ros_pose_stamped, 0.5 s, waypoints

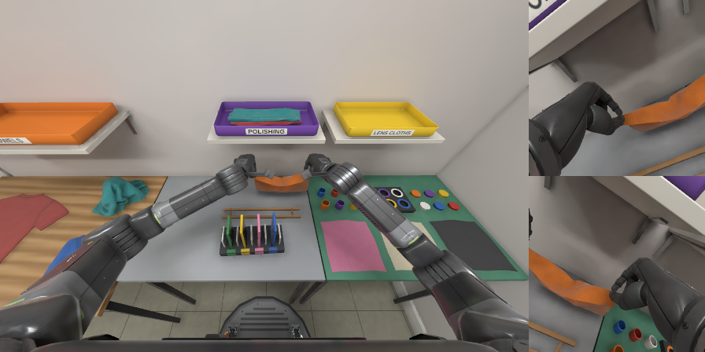R 560 -168 199, 34 19 -92, 94 4 35, 0, tips 15 39 124, 17 53 124, 7 45 67, -10 42 60, -22 41 54. L 558 39 198, 33 -17 -93, -94 -1 -34, 0, tips 16 -38 123, 17 -53 124, 6 -45 63, -10 -43 56, -22 -42 51. Base. Head 0 47. Camera 72 -1 703, 68 0 -73, 0 -100 0
right_pose: {position: {x: 0.5597, y: -0.1678, z: 0.1994}, orientation: {x: 0.668, y: 0.718, z: 0.186, w: 0.061}}
right_gripper: {position: 0.0000}
right_thumb: {thumb_x: 0.0155, thumb_y: 0.0390, thumb_z: 0.1236}
right_index: {index_x: 0.0165, index_y: 0.0532, index_z: 0.1244}
right_middle: {middle_x: 0.0069, middle_y: 0.0445, middle_z: 0.0666}
right_ring: {ring_x: -0.0097, ring_y: 0.0416, ring_z: 0.0596}
right_little: {little_x: -0.0215, little_y: 0.0409, little_z: 0.0537}
left_pose: {position: {x: 0.5583, y: 0.0393, z: 0.1982}, orientation: {x: -0.686, y: 0.702, z: -0.183, w: 0.060}}
left_gripper: {position: 0.0000}
left_thumb: {thumb_x: 0.0158, thumb_y: -0.0384, thumb_z: 0.1232}
left_index: {index_x: 0.0167, index_y: -0.0528, index_z: 0.1243}
left_middle: {middle_x: 0.0065, middle_y: -0.0452, middle_z: 0.0627}
left_ring: {ring_x: -0.0101, ring_y: -0.0430, ring_z: 0.0561}
left_little: {little_x: -0.0221, little_y: -0.0420, little_z: 0.0512}
base: {forward: 0.0000, left: 0.0000, turn_left: 0.000}
head: {pan: -0.001, tilt: 0.822}

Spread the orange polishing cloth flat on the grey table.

right_pose: {position: {x: 0.5218, y: -0.1677, z: 0.2450}, orientation: {x: 0.671, y: 0.706, z: 0.209, w: 0.089}}
right_thumb: {thumb_x: 0.0157, thumb_y: 0.0409, thumb_z: 0.1231}
right_index: {index_x: 0.0167, index_y: 0.0514, index_z: 0.1238}
right_middle: {middle_x: 0.0069, middle_y: 0.0445, middle_z: 0.0667}
right_ring: {ring_x: -0.0097, ring_y: 0.0416, ring_z: 0.0597}
right_little: {little_x: -0.0209, little_y: 0.0409, little_z: 0.0531}
left_pose: {position: {x: 0.5210, y: 0.0459, z: 0.2437}, orientation: {x: -0.677, y: 0.699, z: -0.210, w: 0.092}}
left_gripper: {position: 0.0005}
left_thumb: {thumb_x: 0.0164, thumb_y: -0.0468, thumb_z: 0.1204}
left_index: {index_x: 0.0182, index_y: -0.0455, index_z: 0.1210}
left_middle: {middle_x: 0.0065, middle_y: -0.0446, middle_z: 0.0630}
left_ring: {ring_x: -0.0103, ring_y: -0.0424, ring_z: 0.0565}
left_little: {little_x: -0.0217, little_y: -0.0420, little_z: 0.0512}
base: {forward: -0.0001, left: 0.0002, turn_left: 0.000}
